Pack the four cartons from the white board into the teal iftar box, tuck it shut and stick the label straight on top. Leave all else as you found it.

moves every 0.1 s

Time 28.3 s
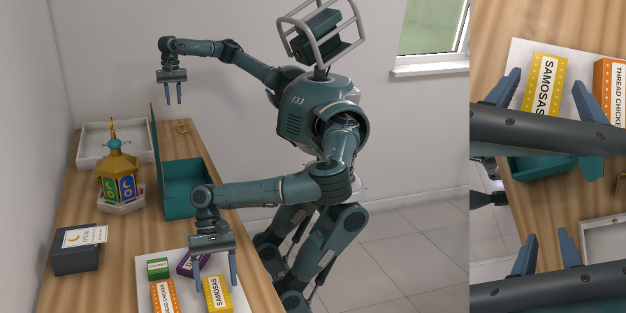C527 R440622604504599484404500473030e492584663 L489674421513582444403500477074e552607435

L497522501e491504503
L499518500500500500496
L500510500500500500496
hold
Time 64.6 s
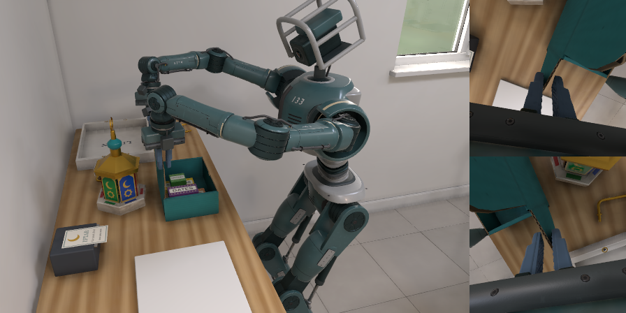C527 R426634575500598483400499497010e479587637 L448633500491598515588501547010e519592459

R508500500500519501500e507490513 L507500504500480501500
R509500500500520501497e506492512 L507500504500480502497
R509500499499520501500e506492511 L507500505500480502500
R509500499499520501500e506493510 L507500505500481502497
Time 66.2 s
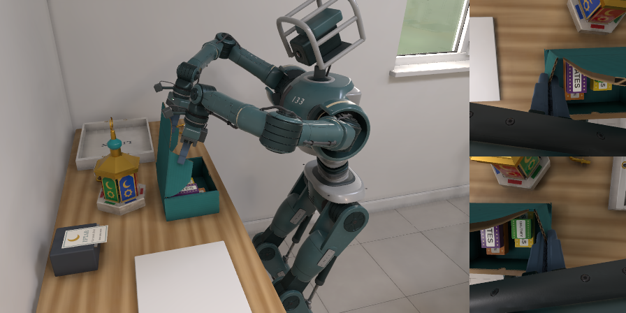C527 R441636571466593487455496589003e487575647 L459635510465593494494504600002e526586455

R507504497495520503500 L504503509503481506500
R507504496495519503500e503491493 L504503508503482507500
R508505497494518504500e503491494 L505504508502482508500
R510509499494515508500 L508507508501486511500
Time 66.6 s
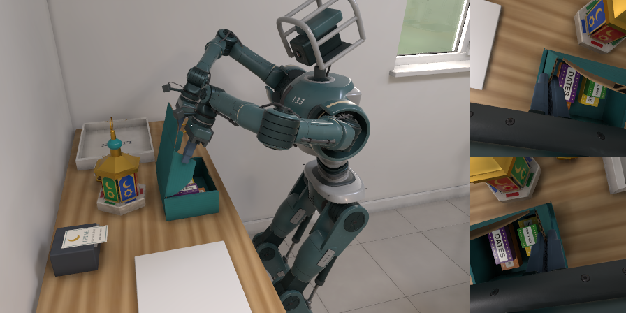C527 R444638569456589489479501598003e489571646 L461636514457589487468498595002e524585457

R513512502494510513500 L512511507499492515500
R515516505495504516500 L515514506496497517500
R515518507496500517500 L515516504495501517500
R513519508497498517500 L514517503494503516500e498503501
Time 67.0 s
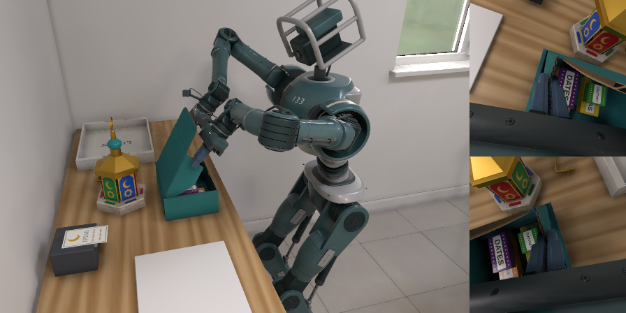C527 R451644571434574484481504598003e490571647 L468642516436574481467495594002e524586456

R512519507498498516500 L513517502493504515500e494506504
R509515506499498513500 L510514502494503512500e492508505
R506512504500499509500 L507510502496502509500
R503507503500500504500 L503505501498501505500
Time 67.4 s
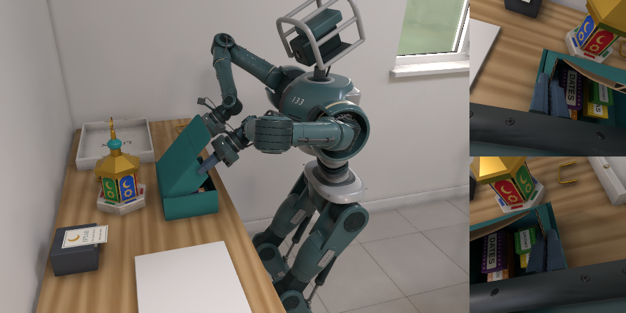C527 R455649572422560479476502597003e487576646 L472648516423560478471497596002e521588458

hold
L500500500
hold
L500500500500500499510
hold
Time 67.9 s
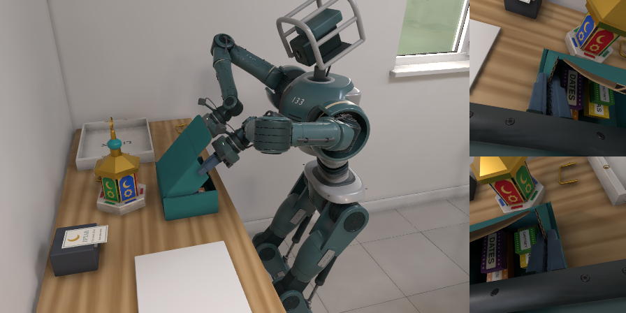C527 R455649572422560479476502597003e487576646 L472648516423560478471498596010e521589458

hold
hold
L501500500
L505497501501500498500
L510494503502500494500
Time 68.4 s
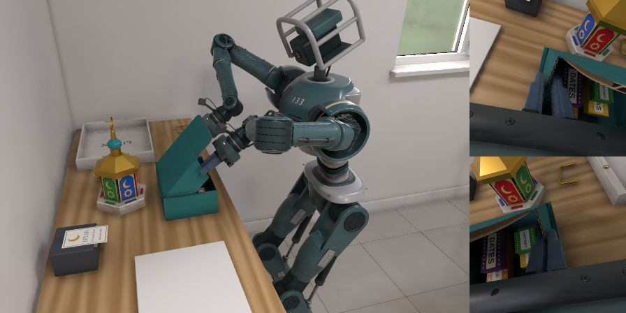C527 R455649572422560479476502597003e487576646 L473647517425562479471498596012e522588458

L515490505503500491500
L519489506503500490500
L517491503503500489500
L513495498504499489524
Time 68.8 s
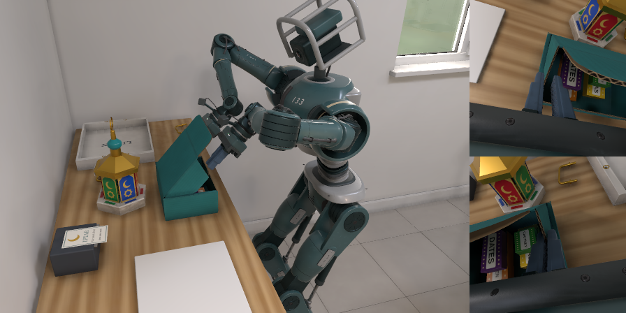C527 R455649572422560479476502597003e487576646 L480643518435574482471498596013e525585456

L508499495506499492500
L505502495509500494500e517504483
L505504493513500495500e524510478
L507504492517499495500e531515474
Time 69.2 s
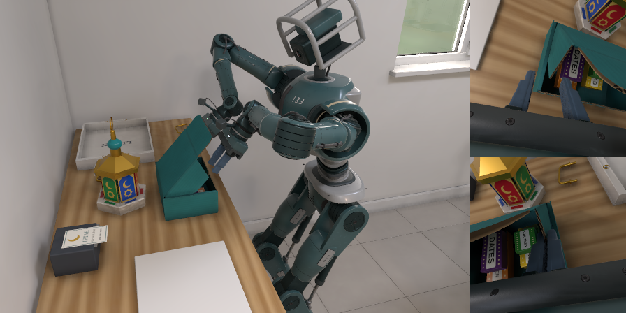C527 R455649572422560479476502597003e486576646 L483644516442581494470486594036e532587449

L508504491518499494500
L507503491518499494500
L507503492518499494500
L507504492519499494500
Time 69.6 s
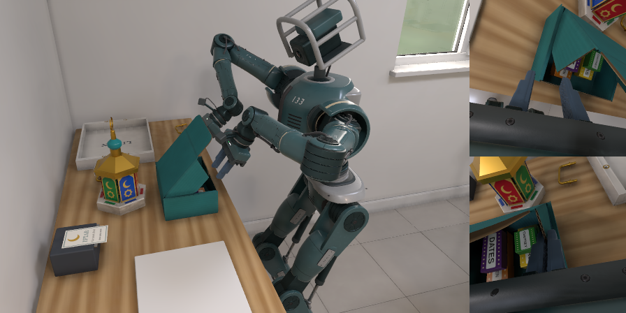C527 R455649572422560479476502597003e487576646 L486645512450585516466464587036e547595438

L507503492519499494500
L507503492518499494500
L508503492518500494500
L508502491519500494500
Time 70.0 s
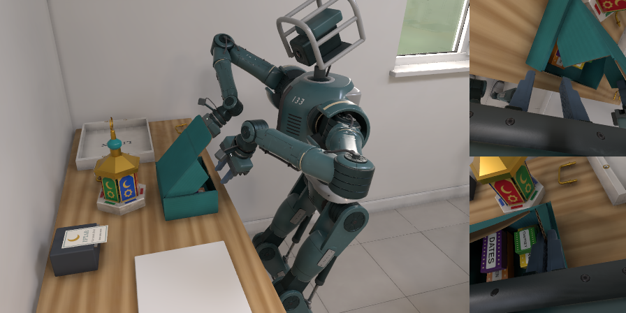C527 R455649572422560479476502597003e487576646 L490646509457582538461445574036e562602433

L507501492519499494500
L505500494518499493500
L503497497518499493500
L501494499519499494500
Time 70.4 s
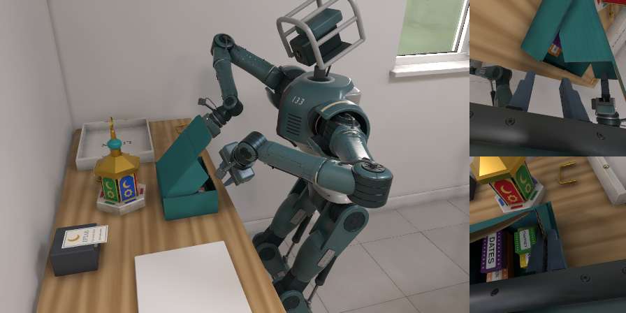C527 R455649572422560479476502597003e487576646 L491645506464572559453431555036e572607431

L499492502519499494500
L496489505518500494500
L494487507518500494500
L494487508519499494500
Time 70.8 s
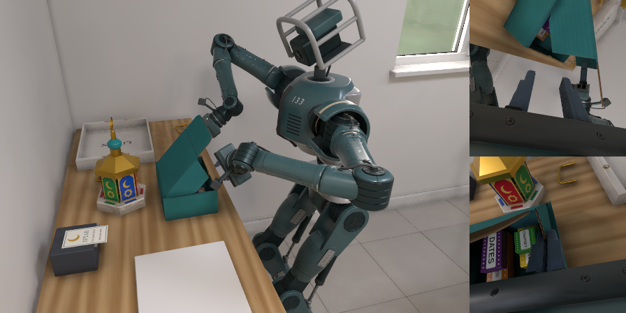C527 R455649572422560479476502597003e487576646 L489640508469557576447423535036e573608431

L494486508519499494500
L493486507519499494500
L493486507518499494500
L493486507519499494500
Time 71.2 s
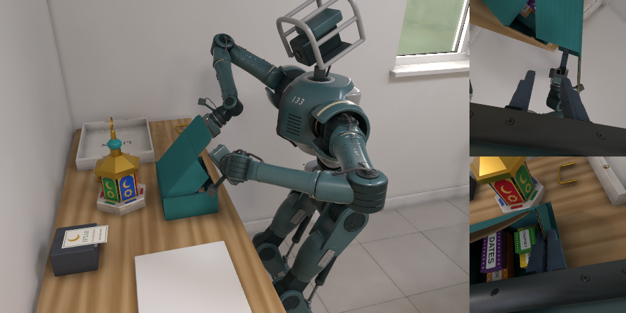C527 R455649572422560479476502597003e487576646 L487634511472537589439422513036e571610431

L493485506519499494500e493503500
L493485506519499494500e492501500
L493485506518499494500e493504501
L493486507518499494500e492507501
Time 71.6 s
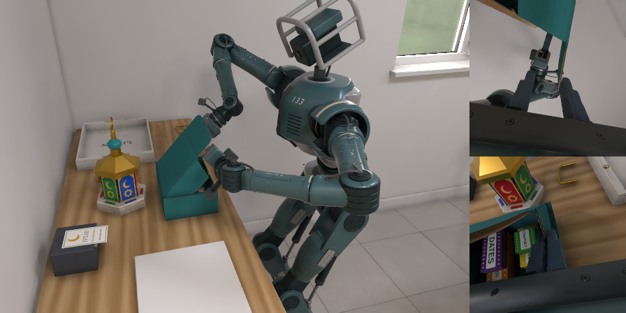C527 R455649572422560479476502597003e487576646 L484627513472514595432427491036e567611432

L491487513516500495500
L489489520513500496500
L490493524508499497500
L493497523
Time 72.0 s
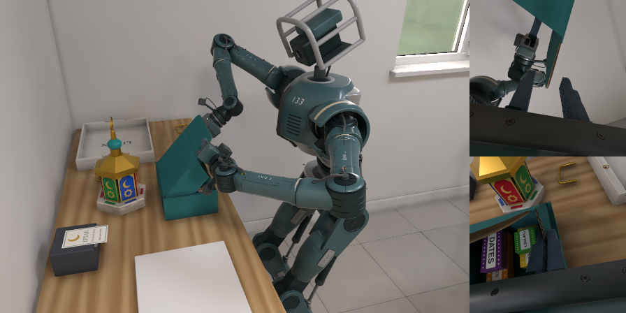C527 R455649572422560479476502597003e487576646 L480624522472500596428434479036e561614433

L496499515
hold
hold
L500501500500500501464
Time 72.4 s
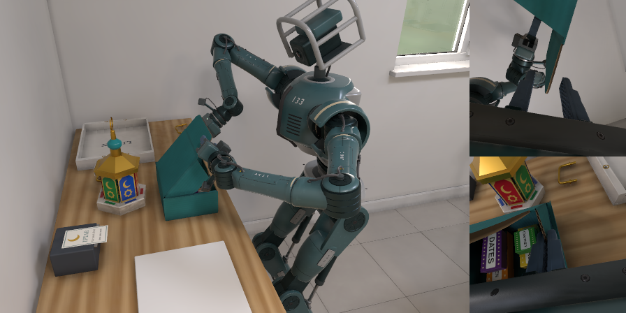C527 R455649572422560479476502597003e487576646 L479624524472500596428434479036e558615433

hold
L500500500
hold
hold
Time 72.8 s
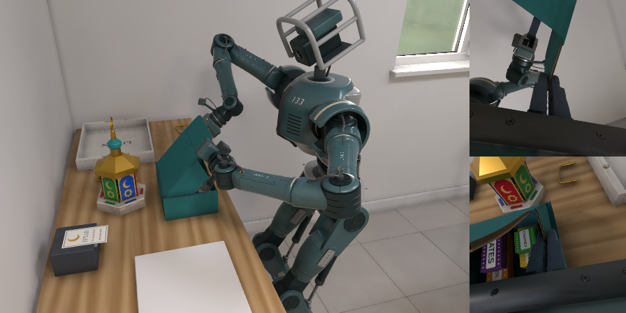C527 R455649572423560479476502597003e487576646 L479624524472500596429433479003e558615433

hold
hold
hold
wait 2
R499500501500501500510
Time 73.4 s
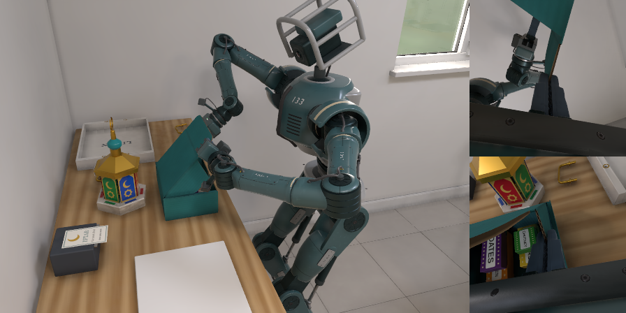C527 R455649572423560480476502597003e487576646 L479623524472500596429433479002e558615433

hold
hold
R500500499
R503498500501500498500
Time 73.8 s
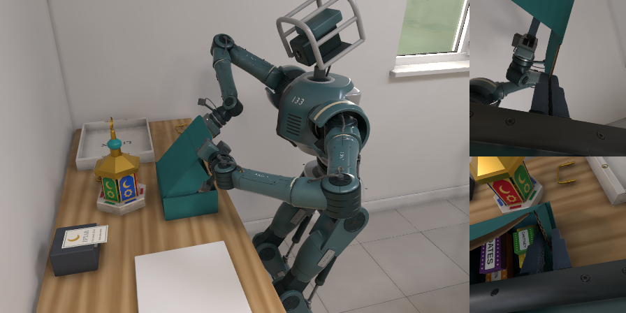C527 R455650573423560480477502597013e486576646 L479624524472500596429433479002e558615433

R508496502502500495500
R513492503502500493500
R518489505503500491500e512484508
R518489506503499489500e515483510
